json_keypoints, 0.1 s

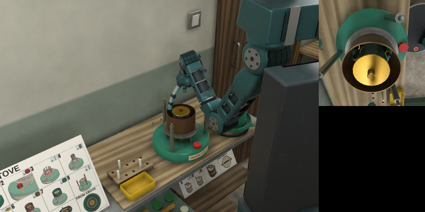R 492 87 247, 1 -1 -100, -98 22 -1, 148, tips 0 -90 150, 78 45 150, -78 45 150. Base. Camera -667 501 1008, 82 -20 -54, -26 -97 -3
{"arm": {"points": [491.0, 88.0, 366.9, 573.7, 68.6, 247.7, 410.0, 105.1, 246.1], "thumb": [0.0, -89.6, 149.8], "index": [78.0, 45.0, 149.7], "middle": [-77.8, 44.9, 149.5]}, "base": [0.0, 0.0, 0.000]}

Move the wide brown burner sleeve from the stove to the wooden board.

{"arm": {"points": [483.6, 114.0, 352.9, 566.8, 99.2, 233.3, 401.6, 128.6, 232.4], "thumb": [0.0, -90.0, 149.4], "index": [78.2, 44.8, 149.6], "middle": [-78.0, 44.7, 149.4]}, "base": [0.1, 0.0, 0.000]}
